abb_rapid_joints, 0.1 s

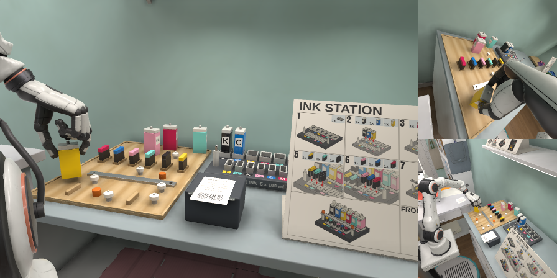R joints -46 17 104 -64 81 89, 517 283 101, -1 -1 -100, 67 -74 1, 27, tips 21 33 176, 21 99 178, 9 62 102, -14 58 91, -30 56 82. Torso joints 472. Base. Camera -72 -251 347, 93 23 -28, 24 -97 2
MoveAbsJ [-46.4,16.5,104.3,-63.7,81.4,89.2], vmax, fine, tool0;
g_MoveTo 26.9;
Set_thumb [21.3,32.6,176.2];
Set_index [21.2,99.4,177.8];
Set_middle [9.2,62.2,101.9];
Set_ring [-13.8,57.6,90.5];
Set_little [-30.1,55.7,81.9];
Set_torso [471.7];
Set_base [0.0,0.0,0.0];

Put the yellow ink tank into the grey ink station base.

MoveAbsJ [-42.1,13.2,105.8,-63.1,77.9,83.2], vmax, fine, tool0;
g_MoveTo 11.8;
Set_thumb [21.4,42.6,174.2];
Set_index [22.3,89.8,176.3];
Set_middle [9.2,62.2,96.9];
Set_ring [-13.8,57.6,86.5];
Set_little [-29.1,56.7,77.9];
Set_base [0.1,-0.2,0.0];
